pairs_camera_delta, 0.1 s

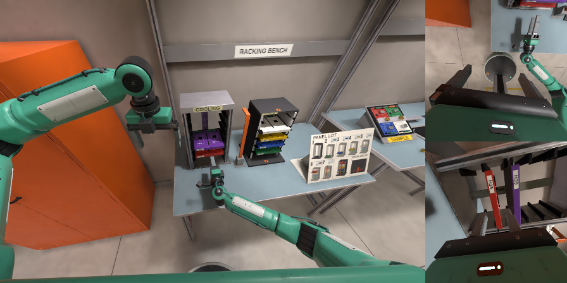R -2 115 813, -17 -67 72, 0 -73 -68, 42. L -171 7 459, 0 73 68, 100 -2 2, 110. Base. Camera 1528, 0 -73 -68

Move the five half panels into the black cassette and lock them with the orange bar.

R: position x=-4 y=+1 z=+1 rotation rx=-0.1 ry=-0.1 rz=+0.0 | L: position x=+0 y=+0 z=+0 | base forward=+0 left=+0 turn_left=+0.0
